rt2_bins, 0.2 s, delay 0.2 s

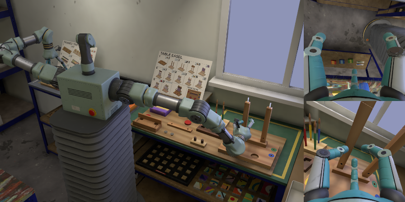R 354 -775 176, 100 -6 -1, -6 -99 -11, 38, tips 0 -25 145, 24 14 146, -24 14 147. L 242 458 351, 0 0 -100, 48 -88 0, 142, tips 0 82 147, 71 -41 147, -71 -41 147. Base. Camera -1095 -900 1131, 78 38 -50, 42 -91 -3

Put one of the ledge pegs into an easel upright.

0 125 117 132 165 128 108 231 128 134 126 118 122 124 138 123 124 128 128 128 128 128 128 0 128 128 128 128 128 128 128 128 128 128 128 128
